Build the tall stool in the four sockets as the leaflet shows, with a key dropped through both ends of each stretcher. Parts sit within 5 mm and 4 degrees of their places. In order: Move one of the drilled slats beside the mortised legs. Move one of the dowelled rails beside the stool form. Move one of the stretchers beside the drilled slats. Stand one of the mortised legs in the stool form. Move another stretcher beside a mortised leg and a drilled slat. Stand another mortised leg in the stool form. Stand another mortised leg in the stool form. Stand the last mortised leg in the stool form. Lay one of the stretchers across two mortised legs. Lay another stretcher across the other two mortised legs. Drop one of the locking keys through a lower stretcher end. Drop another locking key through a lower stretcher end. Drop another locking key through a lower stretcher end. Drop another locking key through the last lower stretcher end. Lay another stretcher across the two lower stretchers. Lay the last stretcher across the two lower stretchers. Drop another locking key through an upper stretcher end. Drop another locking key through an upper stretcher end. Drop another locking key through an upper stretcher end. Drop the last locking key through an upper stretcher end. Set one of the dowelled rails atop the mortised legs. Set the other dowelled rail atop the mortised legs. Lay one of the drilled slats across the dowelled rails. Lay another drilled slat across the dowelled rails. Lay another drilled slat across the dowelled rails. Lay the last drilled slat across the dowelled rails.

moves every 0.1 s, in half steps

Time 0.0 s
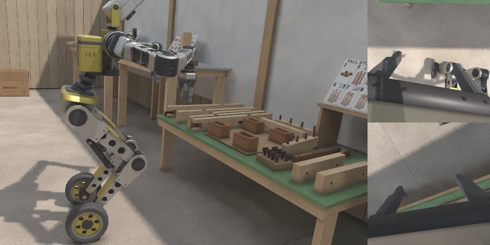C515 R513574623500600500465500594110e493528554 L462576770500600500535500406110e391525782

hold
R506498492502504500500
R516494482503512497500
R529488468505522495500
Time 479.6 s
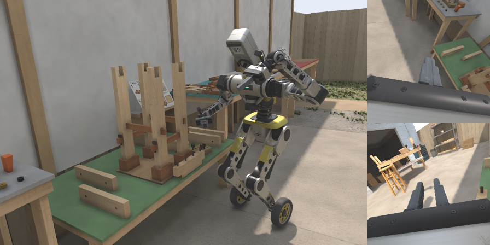C516 R528635697501499400401514499022e578614798 L556552548421553469461496592000e654569581

R478536569516486525500
R478538569516484523500
R482538568517482521500e483492507
R485540566517480521500e490508496
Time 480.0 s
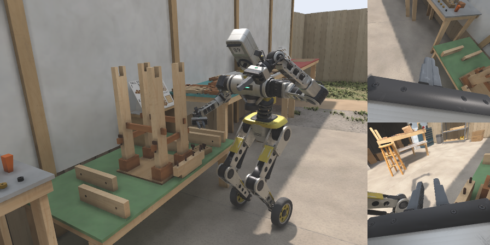C516 R524644714514515402401495485022e575610801 L556552549421553469461496592000e654569581

R485542566519480519500e491514492
R487544567519480518500e487512494
R491546565517478517500e480510497
R493548566518478515500e471502503
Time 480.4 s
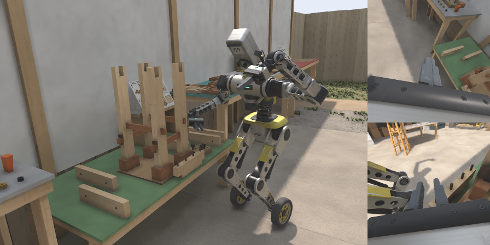C516 R521654728526530408406485469022e572613800 L556552548421553469461496592000e654569581

R493550564518478511500e464492508
R495550562519476509500
R500552561519474507500
R500554561519474505500
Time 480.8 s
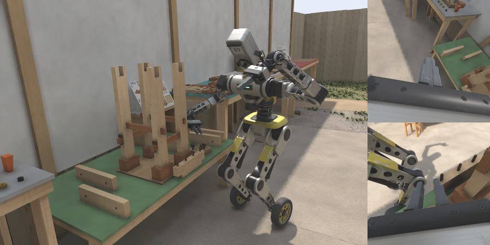C516 R520665742539544419414485450022e564611802 L556552549421553469461496592000e654569581

R501558565520476503500
R502562569520476501500
R504566572520474499500
R504566570519474497500e441496492
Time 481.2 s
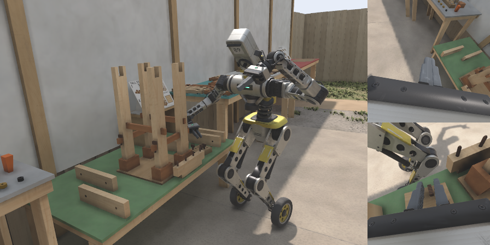C516 R521679757553554435425493434022e554610801 L556552549421553469461496592000e654569581

R504558562515478496500
R502544547513484496500
R502524527509492497500
hold
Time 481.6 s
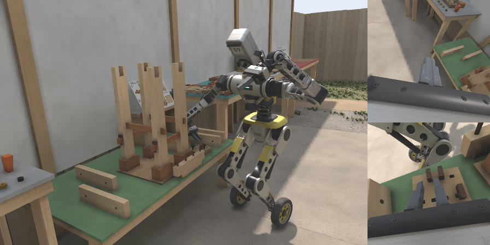C516 R521686765560557444432500427022e545611799 L556552548421553469461496592000e654569581

hold
hold
R517518483
R534534467
R534532467
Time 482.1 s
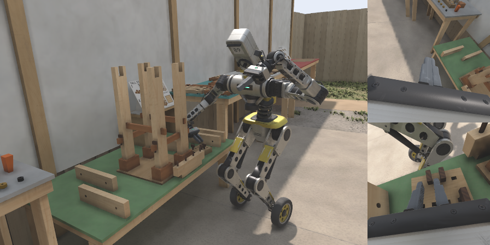C516 R525690762560558445432500427022e547612798 L556552549421553469461496592000e654569581

R524522478
R517516485
R512512488
hold
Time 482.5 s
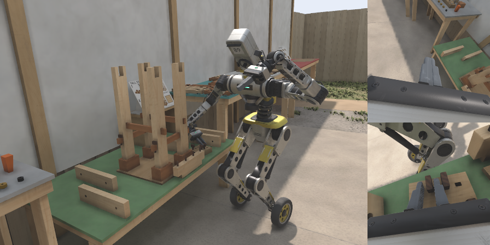C516 R529694758560558444432500427022e550615797 L556552549421553469461496592000e654569581

R500502498
hold
hold
R500500500500500498478
hold
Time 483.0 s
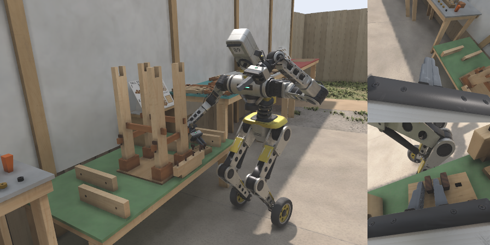C516 R529694758560557444432500427012e550615797 L556552549421553469461496592000e654569581

hold
hold
R500498500
R500488500
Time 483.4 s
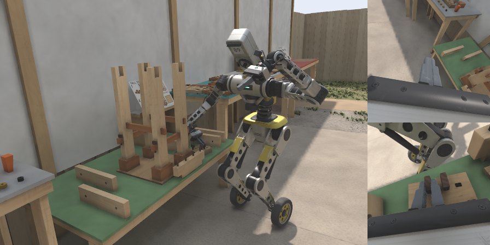C516 R529694758560557445432501427011e549615797 L556552549421553469461496592000e654569581

R500474500
R500452500
R500440500
R500456500500498500500
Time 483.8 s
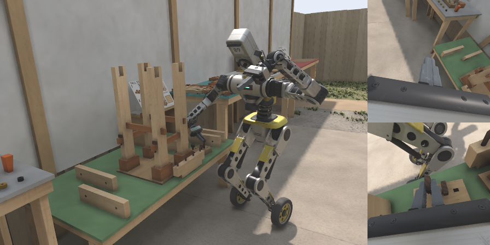C516 R529684758560558445432501427011e551609801 L556552548421553469461496592000e654569581

hold
R500498500
hold
R498500502500502500500
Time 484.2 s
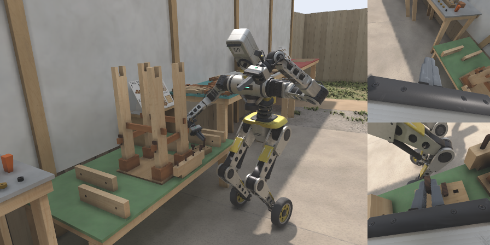C516 R529683758561558445433501426011e551607802 L556552548421553469461496592000e654569581

R484494509504508499500
R468486519511514496500
R448480530517520495500
R435474536521526494500
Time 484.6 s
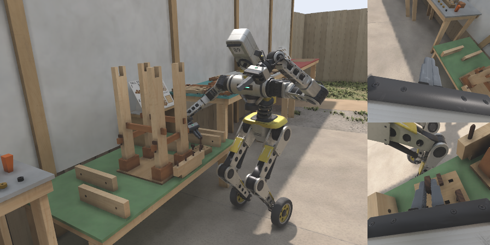C516 R521680763555561444424509435011e549605803 L556552548421553469461496592000e654569581

R429470539521528494500
R426472540521528494500
R424472540521530495500
R420472539521530495500
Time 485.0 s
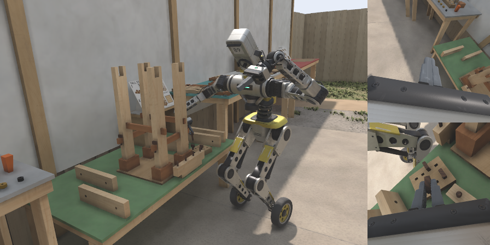C516 R504673771546568443413521456011e543600803 L556552549421553469461496592000e654569581

R418470539521530497500
R416468538523530498500
R416462540520532499500
R412456540520532501500
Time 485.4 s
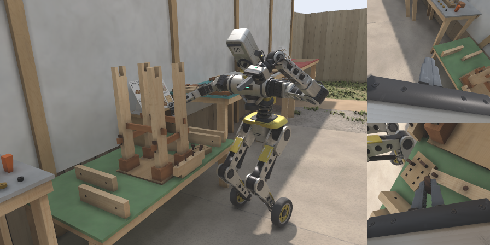C516 R486666780533576444406528481011e534595801 L556552548421553469461496592000e654569581

R412448538518532503500
R415442536516532503500
R417438535514532502500
R417434533513532504500
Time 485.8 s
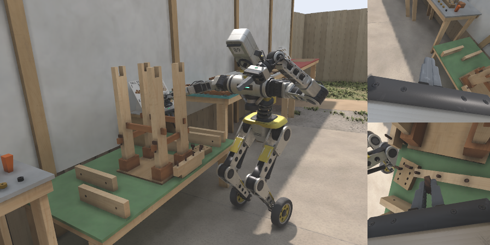C516 R468653788519583447404527508011e526589799 L556552549421553469461496592000e654569581

R420432531511532506500
R422430529507534507500
R424430528505536507500
R431434523503532507500
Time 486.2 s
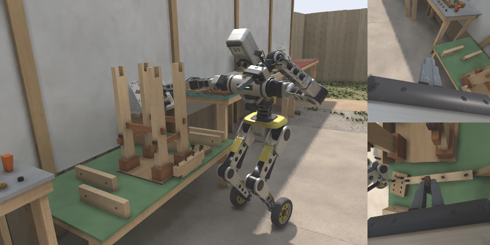C516 R451637794501586449408521533011e517581794 L556552549421553469461496592000e654569581

R453454500502516502500e457452464
R478472476498498498500e461458465
R487474457497488495500e466468464
R487464447493488495500e467478466
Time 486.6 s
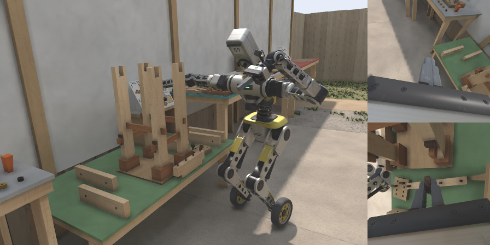C516 R446630788503585448408523532011e509572786 L556552549421553469461496592000e654569581

R482456460490498500500e488486486
R481452481491508507500e510490512
R473446491490514512500e519494521
R463442492489518516500e517504521
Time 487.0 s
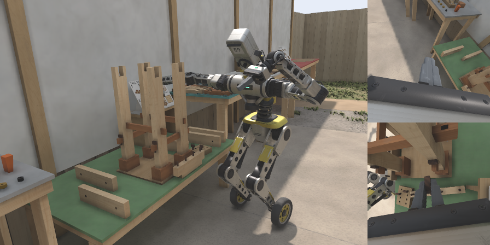C516 R441619783495581442409520536011e509569786 L556552549421553469461496592000e654569581

R454442486488520520500e519516521
R449444477488520522500e517524519
R449450467486518524500e514534513
R450458461485516526500e510548510
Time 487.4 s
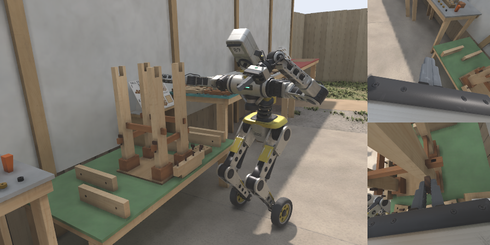C516 R430607778474573436412509547011e512574790 L556552548421553469461496592000e654569581

R453470455483514526500e509552506
R457478452484514524500e508554501
R466486460484512520500
R475492467487508516500
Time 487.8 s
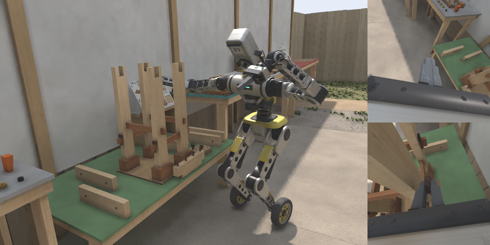C516 R422603769457560432416501554011e514585790 L556552549421553469461496592000e654569581

R481508468
R482522464
R485524469500500502500
R490518478
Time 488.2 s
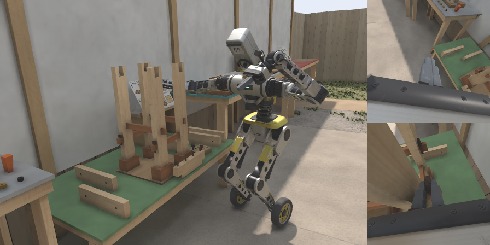C516 R418607762455557432417500555011e514587789 L556552548421553469461496592000e654569581

R492514485
R494508489
R497504495
hold
hold
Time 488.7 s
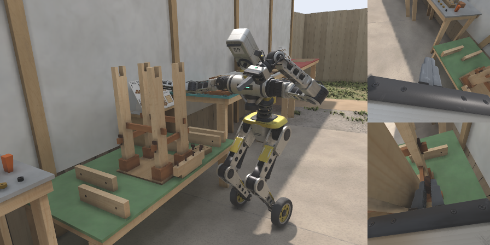C516 R417608760455557432417500555011e513587789 L556552549421553469461496592000e654569581

R502504500
R502510500
R500512500
R500512500
